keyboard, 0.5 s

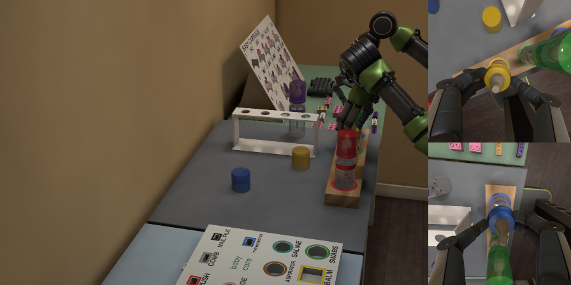R 378 687 1598, 2 100 -5, 99 -3 -14, 38, tips 0 -26 143, 12 29 145, -12 30 146. L 332 685 1408, -18 98 13, 72 5 69, 38, tips 0 26 144, 12 -30 147, -12 -30 146. Base. Camera 831, -2 45 89, 100 5 0

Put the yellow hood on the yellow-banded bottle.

R> a8 r77 s7 q5 z16 thumb 0 -10 2 index 0 5 1 middle 0 6 1 L> a8 r70 w1 q8 l1 z18 thumb 0 11 1 index 0 -7 0 middle 0 -5 0
